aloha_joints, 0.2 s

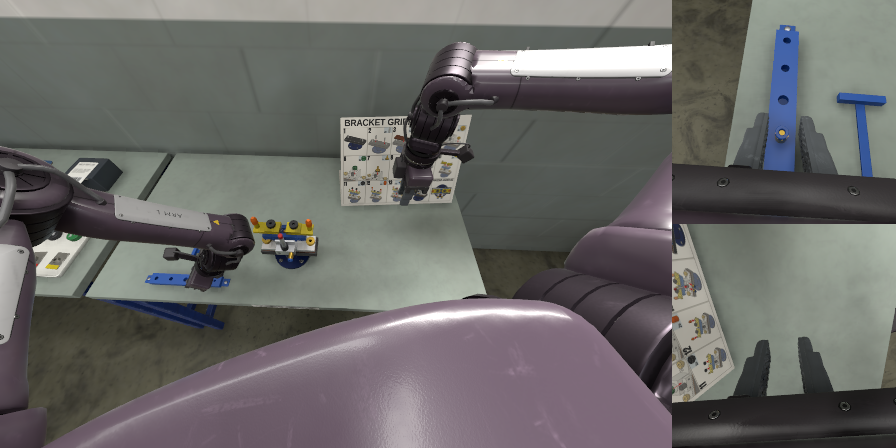R joints 131 60 -133 116 -76 14 70, 427 -299 232, 0 0 -100, -94 33 0, 25. L joints 96 12 -145 97 -77 -20 69, 459 301 57, 25 66 -71, 94 -34 0, 28. Torso joints 800. Base. Camera 123 -22 677, 52 -16 -84, -30 -96 0
[1.672, 0.214, -2.533, 1.690, -1.345, -0.347, 1.207, 0.25, 2.287, 1.041, -2.323, 2.026, -1.320, 0.251, 1.224, 0.23, 0.800, 0.000, 0.000, 0.000]

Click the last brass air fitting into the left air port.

[1.632, 0.208, -2.542, 1.651, -1.321, -0.362, 1.198, 0.25, 2.287, 1.041, -2.323, 2.026, -1.320, 0.251, 1.224, 0.23, 0.800, 0.000, 0.000, 0.000]
